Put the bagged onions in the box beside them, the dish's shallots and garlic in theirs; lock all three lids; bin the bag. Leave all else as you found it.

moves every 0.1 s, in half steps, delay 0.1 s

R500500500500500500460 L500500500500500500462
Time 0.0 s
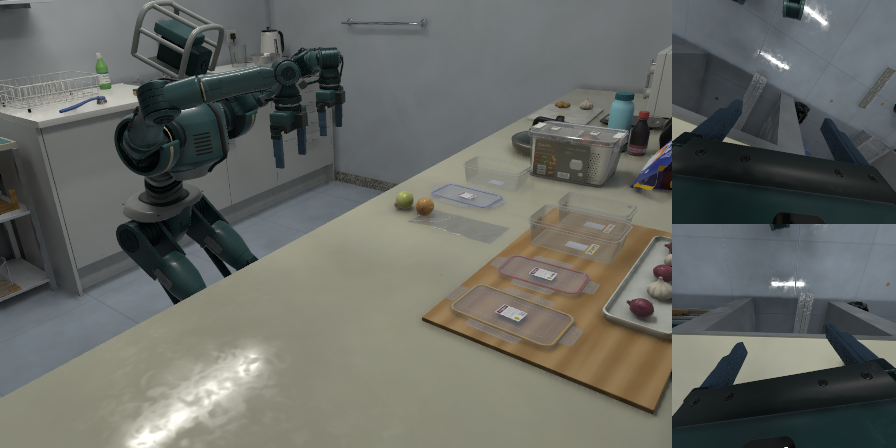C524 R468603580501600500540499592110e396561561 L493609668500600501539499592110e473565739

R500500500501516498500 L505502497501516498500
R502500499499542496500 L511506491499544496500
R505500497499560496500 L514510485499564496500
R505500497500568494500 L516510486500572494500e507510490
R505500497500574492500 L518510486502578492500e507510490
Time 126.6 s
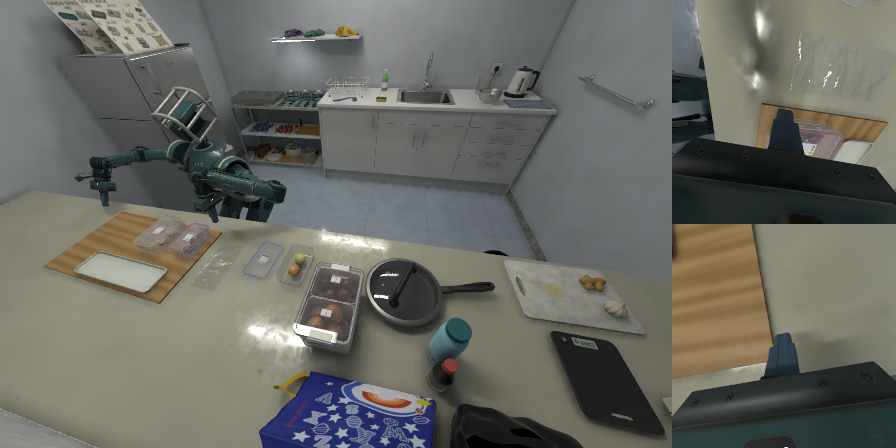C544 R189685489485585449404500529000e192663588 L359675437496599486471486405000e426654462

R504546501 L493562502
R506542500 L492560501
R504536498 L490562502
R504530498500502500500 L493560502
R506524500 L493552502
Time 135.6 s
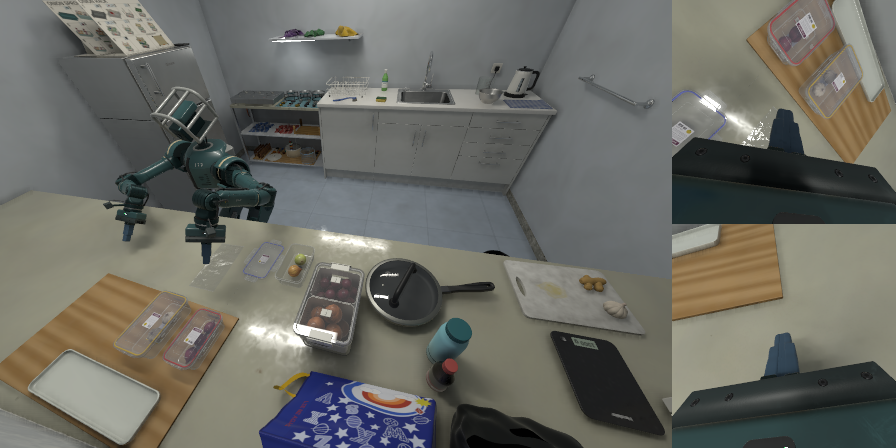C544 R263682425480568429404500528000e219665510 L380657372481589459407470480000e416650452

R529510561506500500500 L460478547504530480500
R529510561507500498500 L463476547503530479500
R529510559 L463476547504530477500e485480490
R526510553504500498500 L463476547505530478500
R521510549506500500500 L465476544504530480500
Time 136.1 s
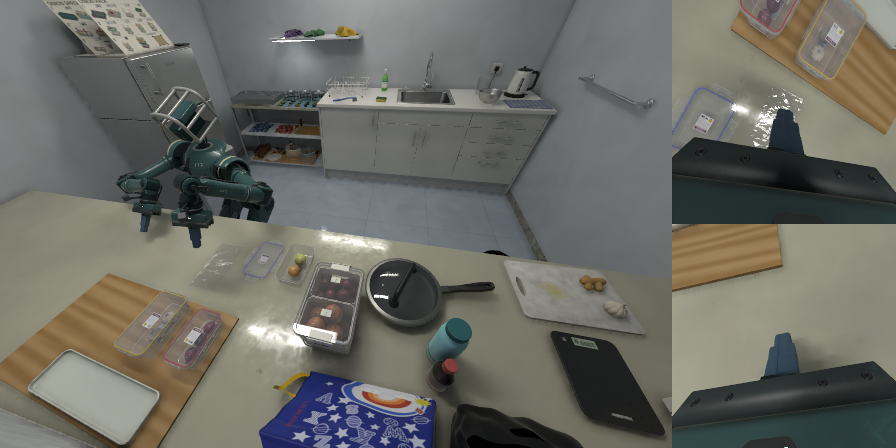C544 R271685441481571432404500527000e217667512 L370651385489594467401490507000e413646449

R521508544506500500500 L469480537504526483500
R519506537504500498500e497490500 L475484529503520487500
R510504522e497482500 L486492517501512493500
Re496494502
L500500500
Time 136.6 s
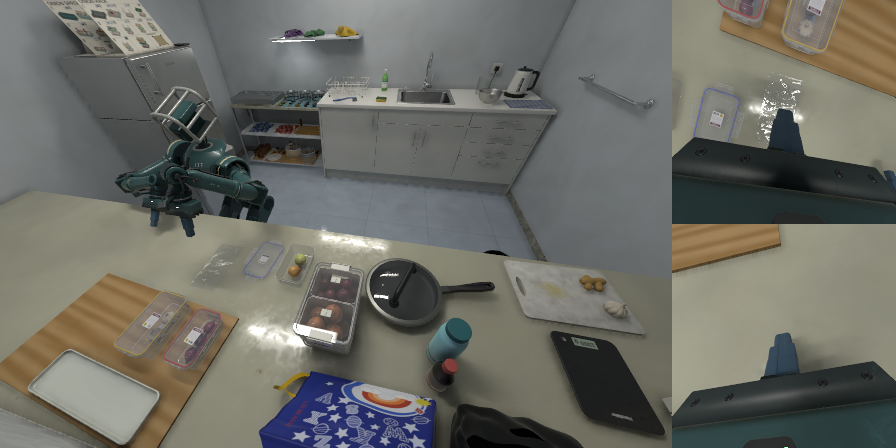C544 R274686449481573434404500527000e217666512 L365647391493595469402500522000e410644448

hold
B499500499
B491501489
R502500501 B479504472
B468506457
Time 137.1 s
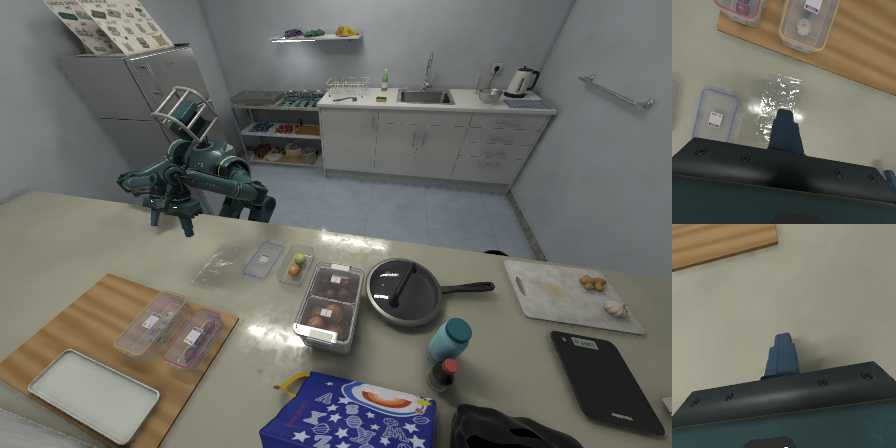C544 R273687451480573435404500529000e217666514 L363648391493595470403500524000e409644448

B464507453
B470506461
B484503479
B494502492
B493504493
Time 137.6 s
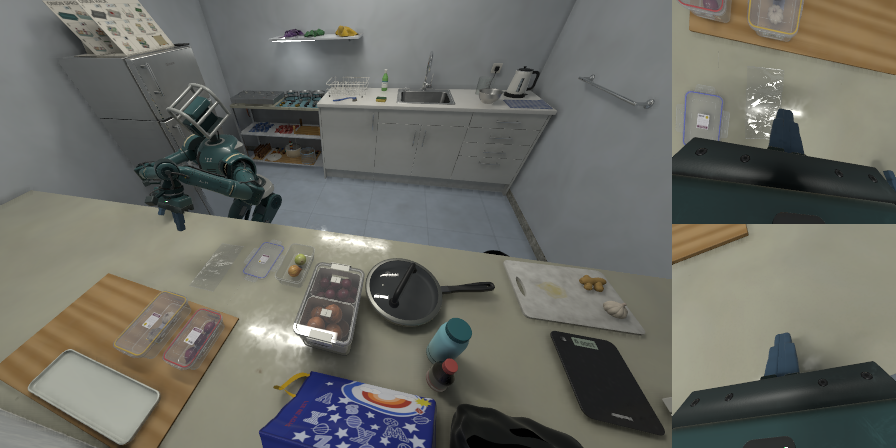C544 R272686469472573438409500541000e224666539 L353647398489595471407500536000e405644447

B485509485
B476514476
B469519468
B462523461
B456527455
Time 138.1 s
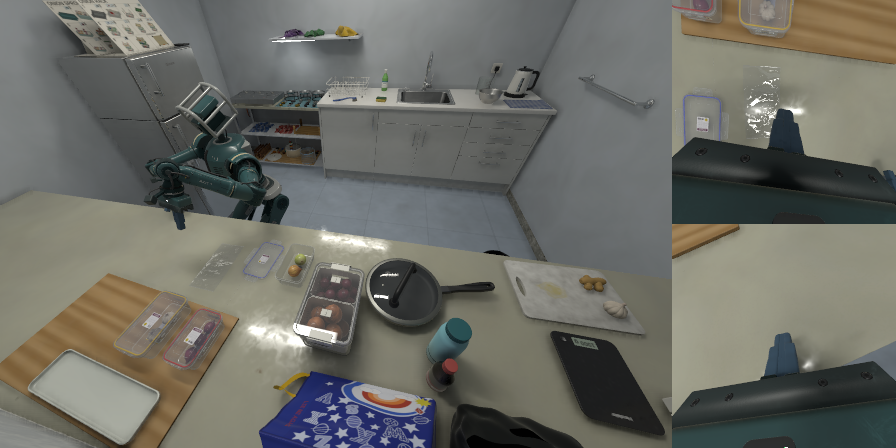C544 R278686480466573441413500550000e238666555 L351647401486595472411500545000e409644445

B451530450
B447532445
B444534442
B442536440
B441537439
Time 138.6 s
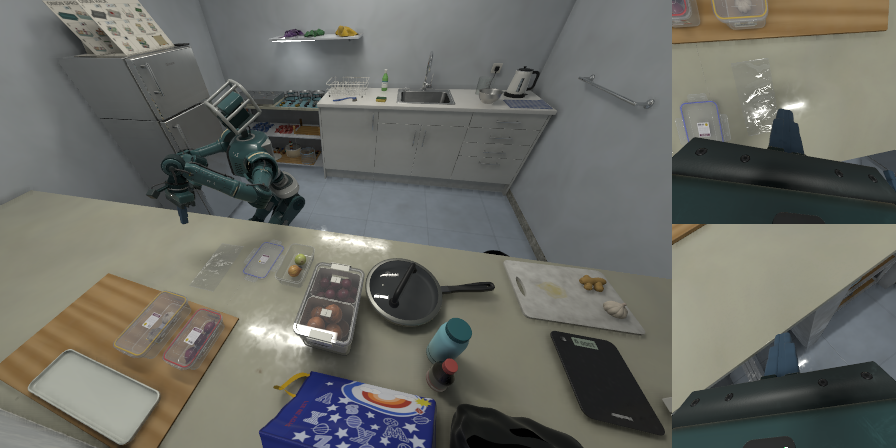C544 R295686502454573449425500567000e271666584 L351647410481595476422500563000e416644441

B441537438
B442537438
B443536440
B445534444
B449531448
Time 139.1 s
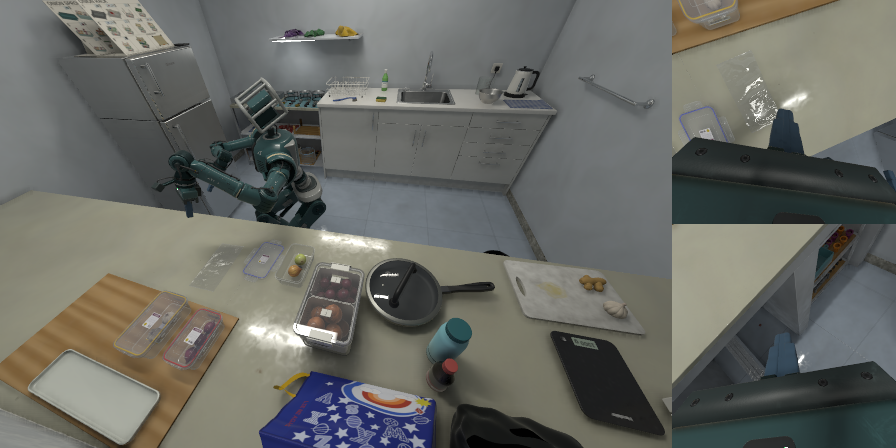C544 R316686519445573459441500581000e306666602 L352647418476595480437500577000e421644436

B454528452
B459525457
B465521464
B472517471
B479512478
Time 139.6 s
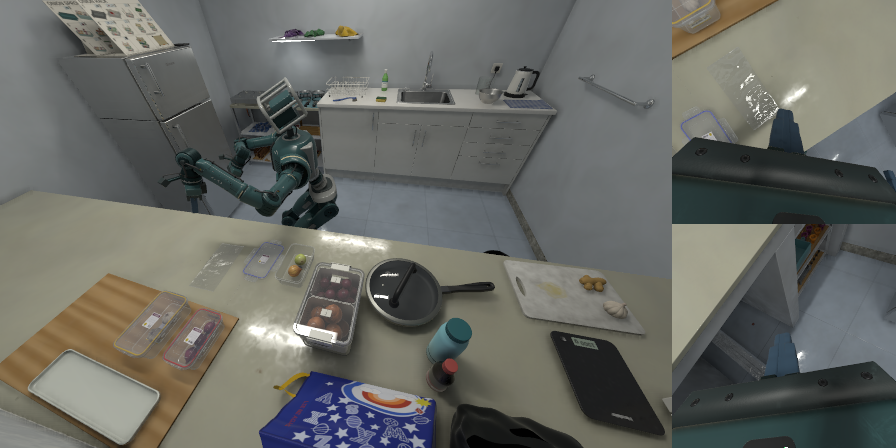C544 R335686530439573469455500589000e340666614 L354647424473595484450500587000e426644430

B487508486
B494503495
B499502504
B499506515
B498511527
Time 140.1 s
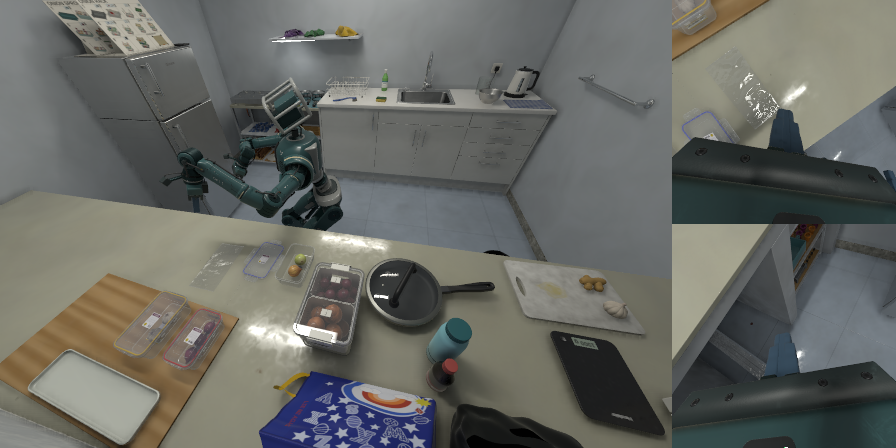C544 R340686530438573470457500590000e349666615 L356647424473595485452500588000e427644428

B496516539
B495520549
B495524557
B494527565
B493529571
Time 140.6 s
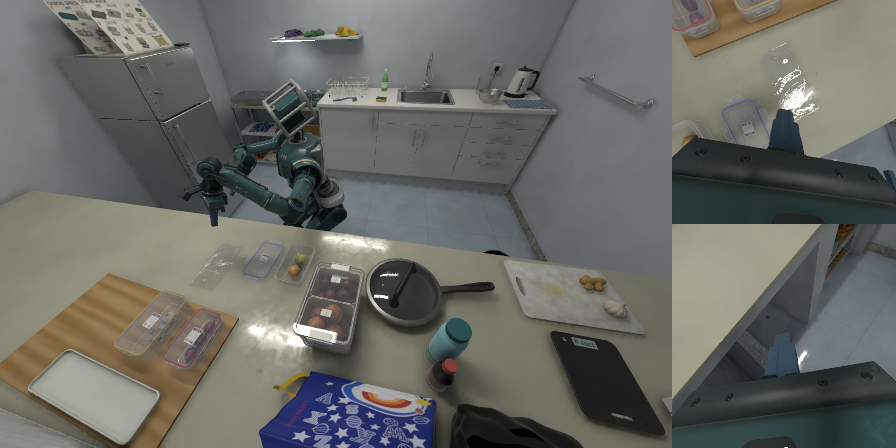C544 R353686498446573459440500580000e345666583 L389647397476595480436500577000e460644415

B492531575
B492532578
B492532579
B492532578
B493531574
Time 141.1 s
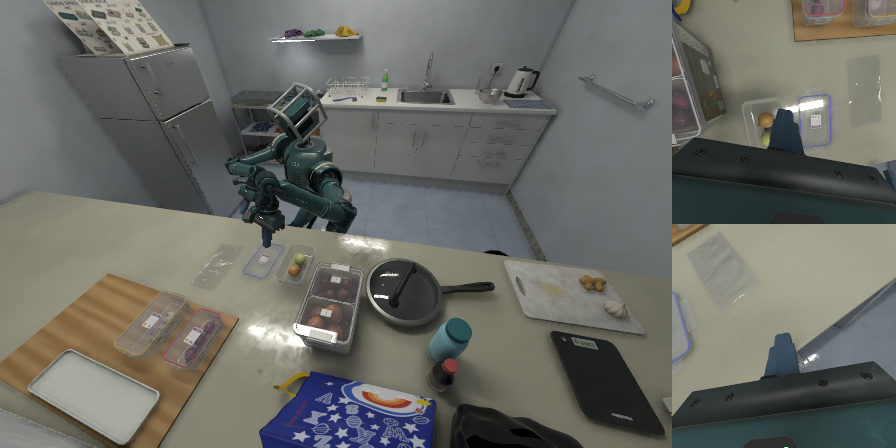C544 R379686462458573446421500562000e349666546 L441647374482595475418500557000e499644409

B494528570
B494525564
B495523556
B496519546
B497515536
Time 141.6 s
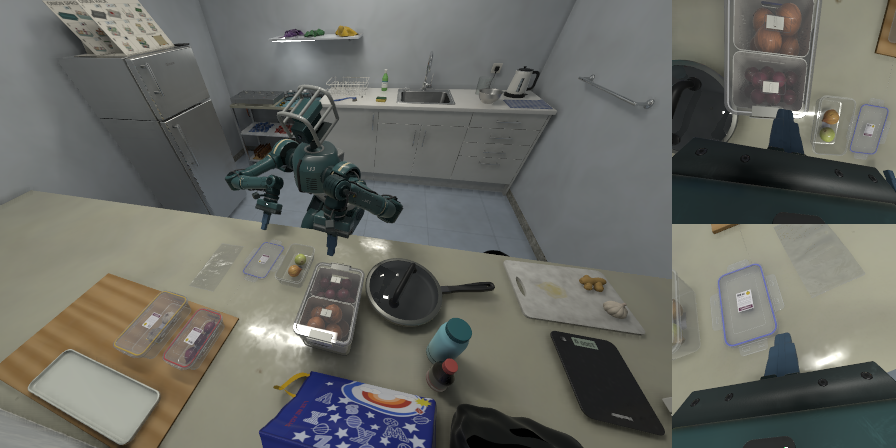C544 R411686435472573438409500541000e362666508 L492647364488595471407500536000e542644413

B498510525
B499505513
hold
hold
hold
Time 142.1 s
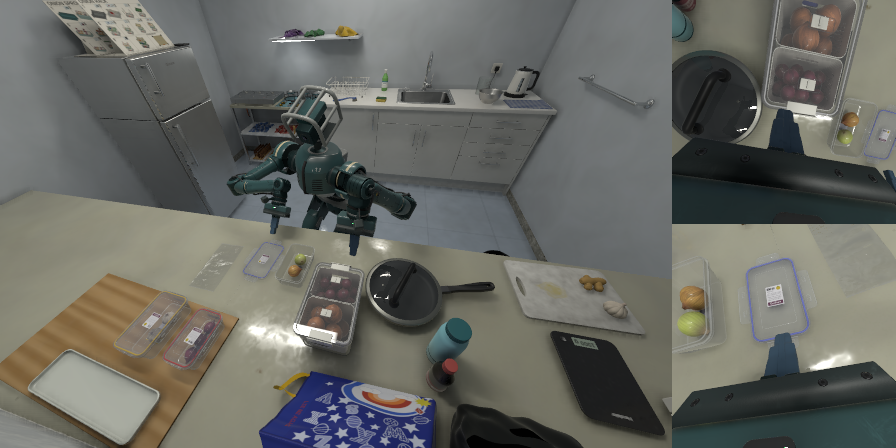C544 R420686430476573436406500535000e368666497 L505647364491595470405500530000e555644417

hold
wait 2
R502504501504500498540
R503510500507500498540
R504512501508498496540
R504512501508498496540
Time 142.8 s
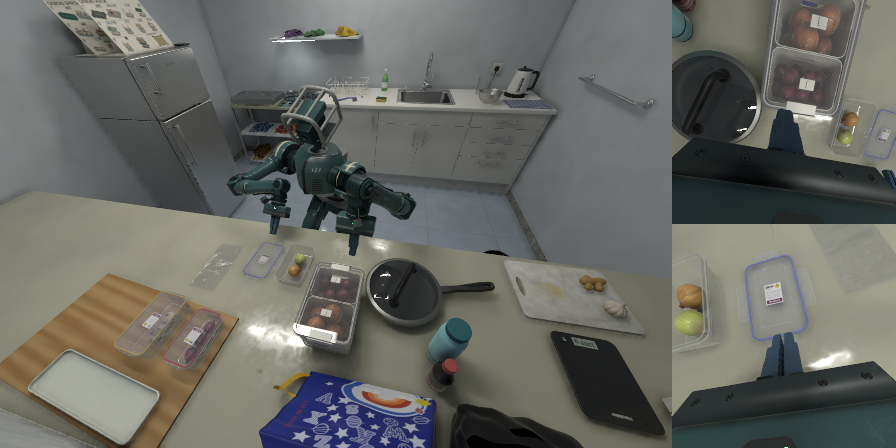C544 R421688430477575438406500535013e369666497 L505647364491595470405500530000e555644417

R502510501508500496540
R504510501510500498540
R504510501508498496539
R504512501508498496500
R502512501508500496500
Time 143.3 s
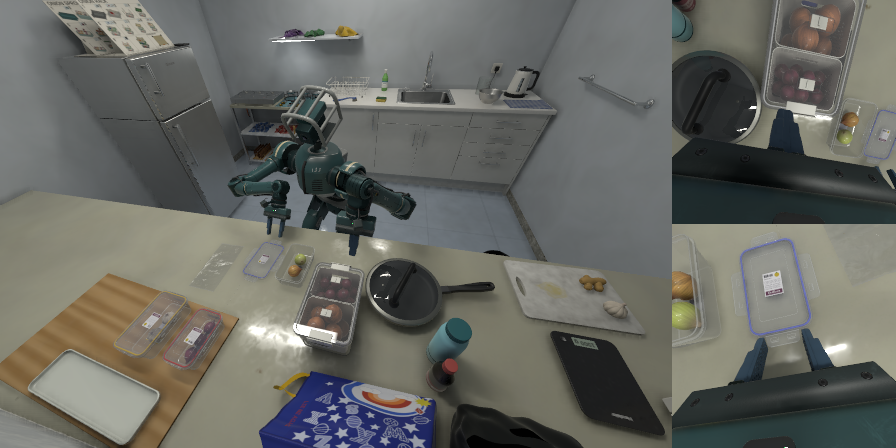C544 R422690430480580444406500534053e370667496 L506647364491595470405500530000e555644417

R503512503510500498500
R503510503510498498500
R504512501508498496500
R501520496507500498500
R498528490506500500500
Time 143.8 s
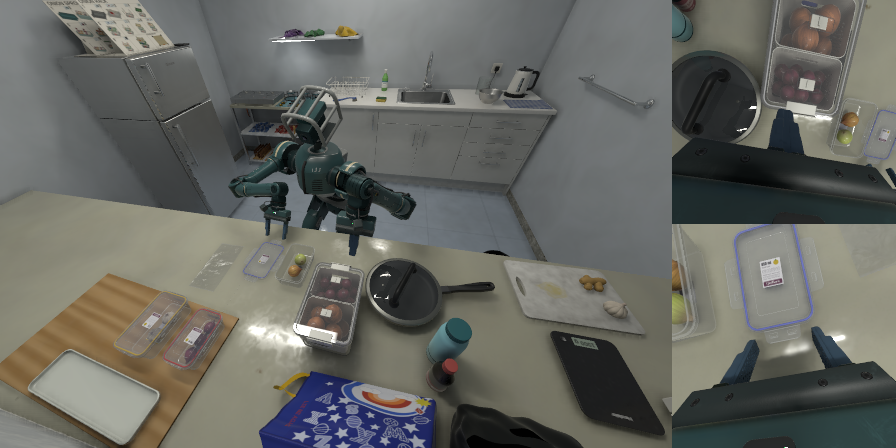C544 R423693430483585450406500533074e371668495 L505647364491595470405500530000e555644417

R498528487
R496522489501500498500
R498512493
hold
hold
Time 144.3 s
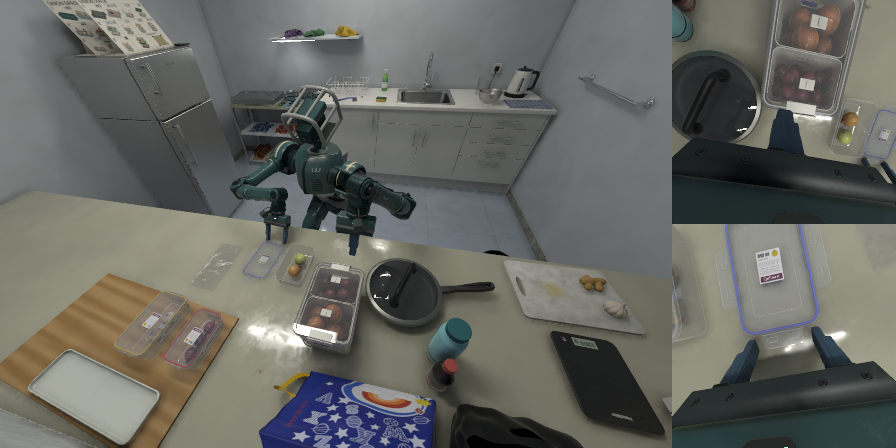C544 R422699428484587453406500533074e371671495 L506647364491595470405500530000e555644417

R498504499500500500478
R497502497
hold
hold
hold
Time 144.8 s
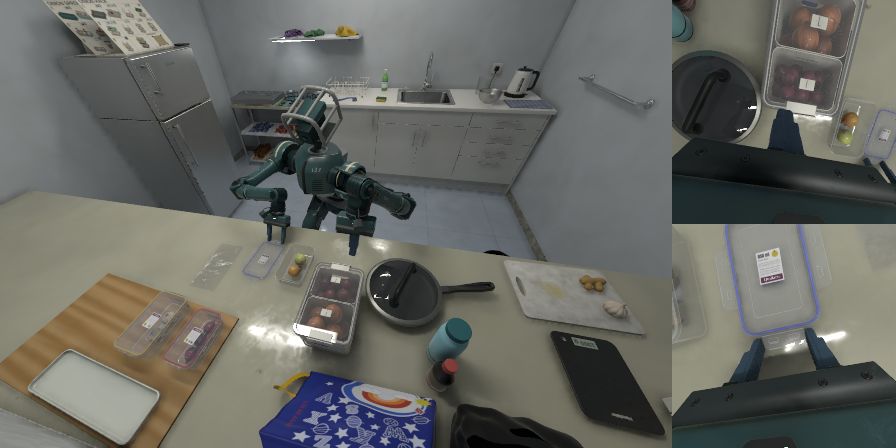C544 R422699428484587453406500533057e371671495 L506647364491595470405500530000e555644417

R500500500
hold
R501498498499500502500
R507478495489500504500
R512454489478500507500
R519434484471500509500
R523424483468500512500
R523420483466500513500e514452483
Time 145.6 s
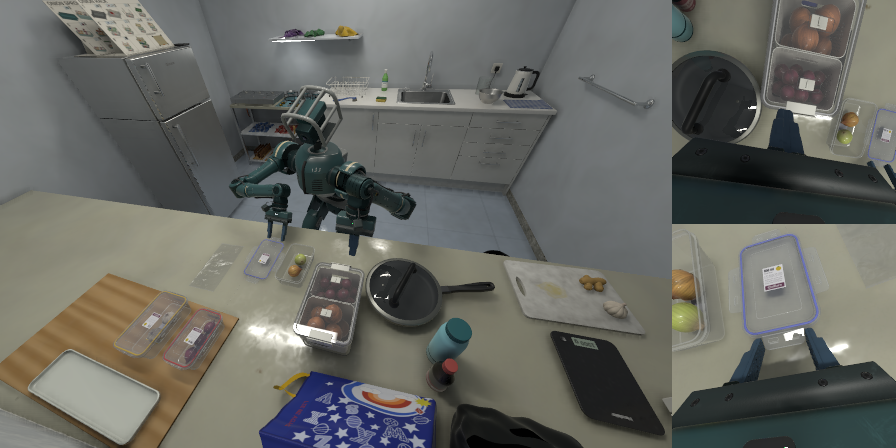C544 R424690426480579442406500533057e372667494 L505647364491595470405500530000e555644417

R521420484464500511500e510438488
R520420483464500511500e508426494
R528422482467498511500e518422491
R552440476471496509500e539438478
R575458467475496508500e558442468
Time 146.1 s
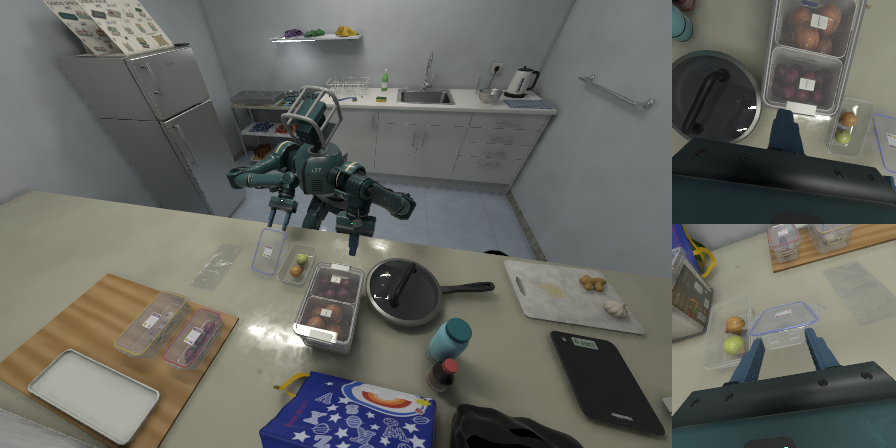C544 R431669421472554420406500533057e376650490 L505647364491595470405500530000e555644417

R591480461479494506500e576454463
R595492463482494506500e584454466
R583498471486494504500e576470473
R565498476490494502500
R536500486494496500500
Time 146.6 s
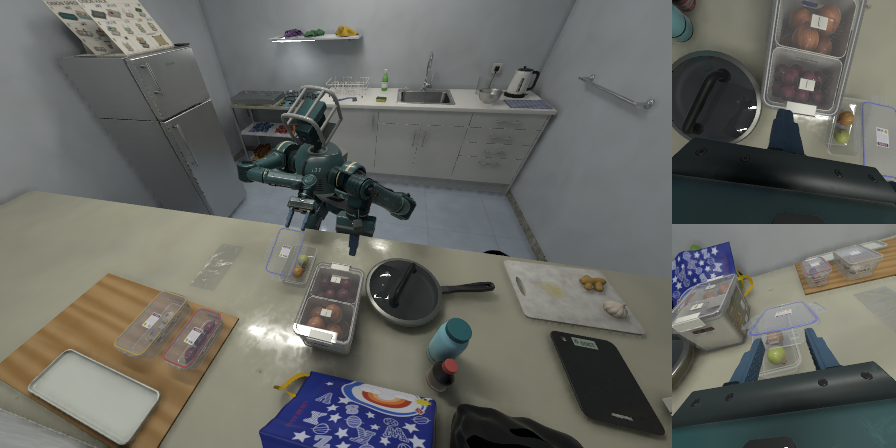C544 R455663412474536410404500528057e398638480 L506647364491595470405500530000e555644417

hold
hold
R499500502
R501502498
R505512488500494500500
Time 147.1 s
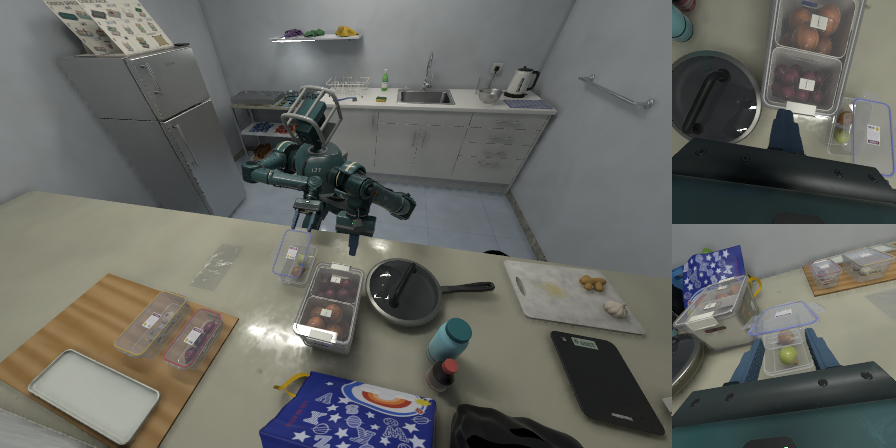C544 R458663410475534409404501527057e399638480 L505647364491595470405500530000e555644417

R508524478500488500500
R506534487
R504540501500496500500
R505542512504498498500
R503540518507500498500
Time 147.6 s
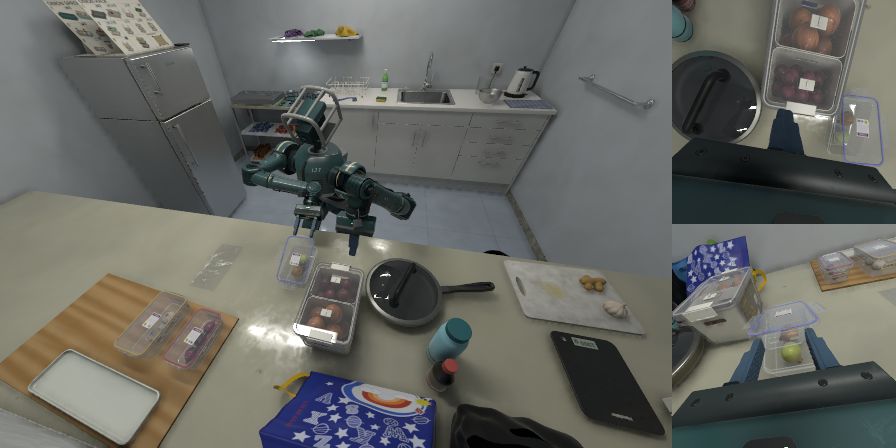C544 R459670408480534408402500522057e398642479 L505647364491595470405500530000e555644417

R503534521510500498500
R505530522515500497500
R505528522515500497500
R505526522515500497500
R506522518514500496500
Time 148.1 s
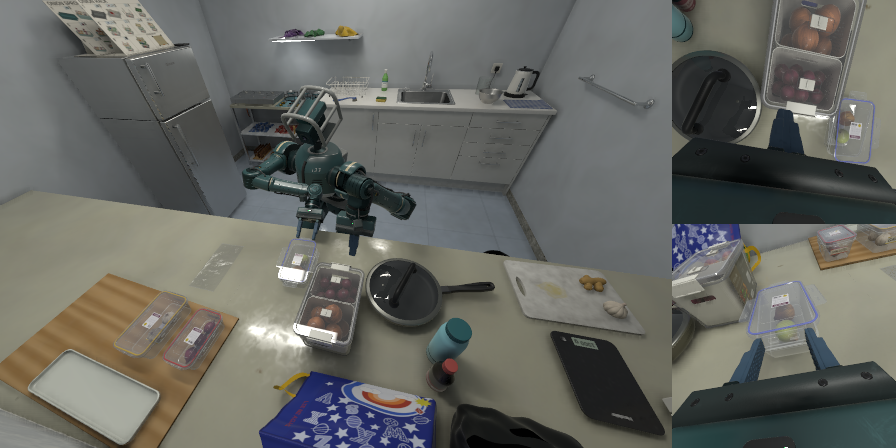C544 R460680414481545413402500521057e398646479 L505647364491595470405500530000e555644417

R502518513514500496500
R502520507515500497500
R500520503515500497500
hold
hold
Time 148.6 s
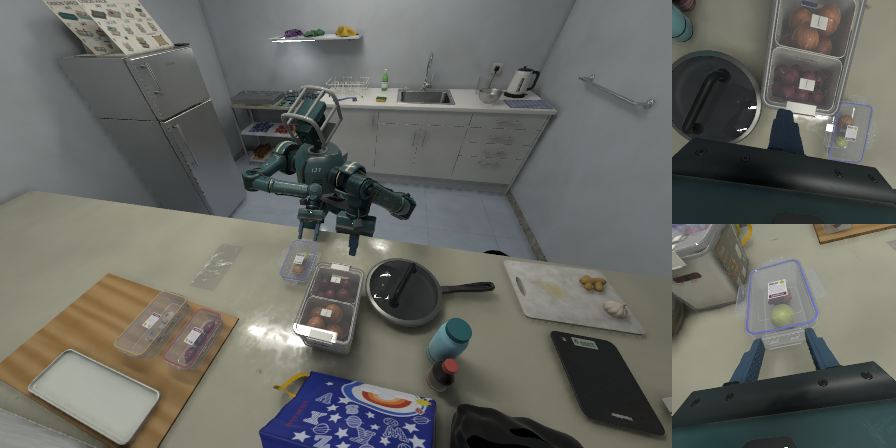C544 R461685416483557420402500522057e398648478 L505647364491595470405500530000e555644417

R500500500
hold
R500500503501500498500
R495500512504500498500
R491500523510500498500
R488500529511500499500
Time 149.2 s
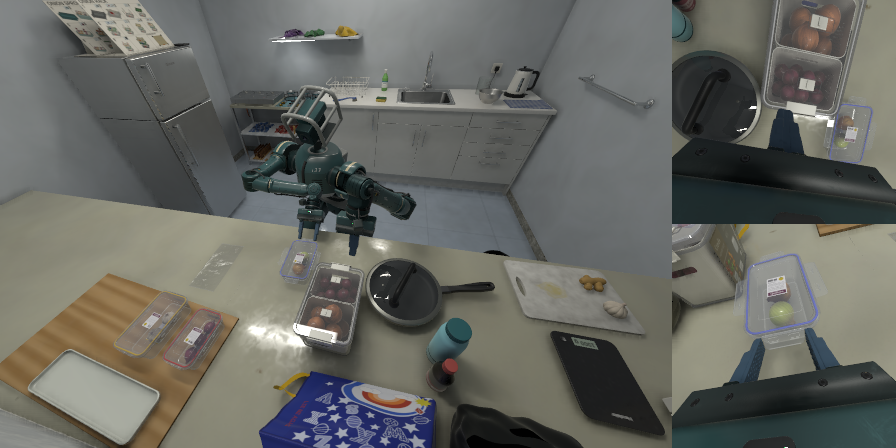C544 R460685419483560422402501521057e396648479 L506647364491595470405500530000e555644417

R487500531513502498500
R488498529511502496500
R488498529511500496500e485490508
R490500531511500499500e486494507
R489500528511500499500e486496507
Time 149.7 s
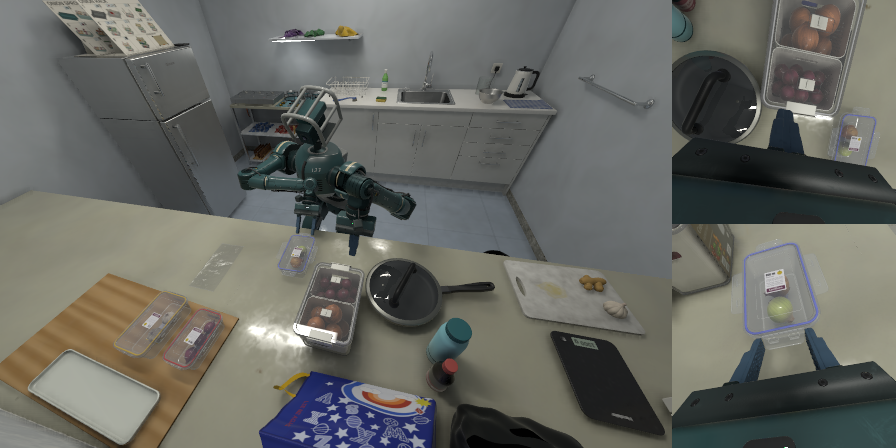C544 R457685427484568429402501522057e391647481 L505647364491595470405500530000e555644417

R494500516
hold
R500500500
hold
hold
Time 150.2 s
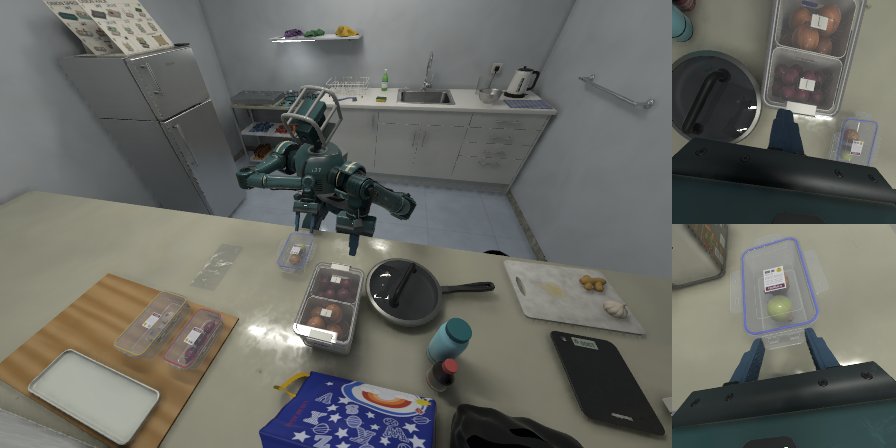C544 R456685429485570431402500522057e390647482 L506647364491595470405500530000e555644417

hold
R500500500500500500514
hold
hold
hold
R499496502
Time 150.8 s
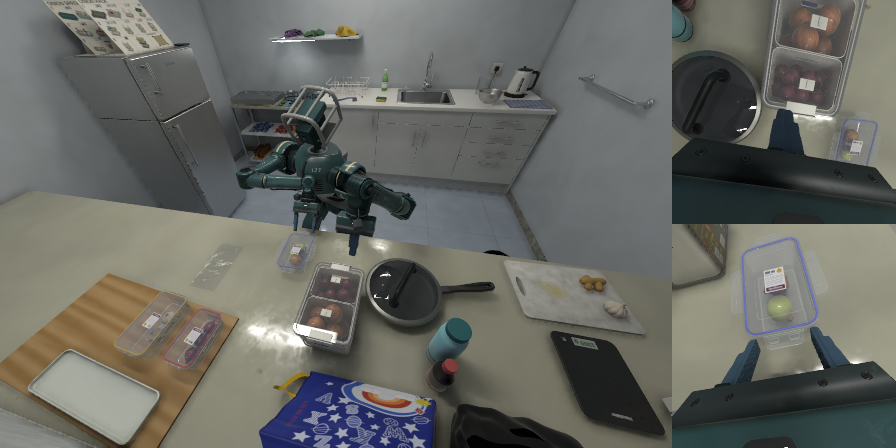C544 R456685429485570431402500522071e390647482 L505647364491595470405500530000e555644417

R500482506
R502466510
R504458511
R504462511
R502478507
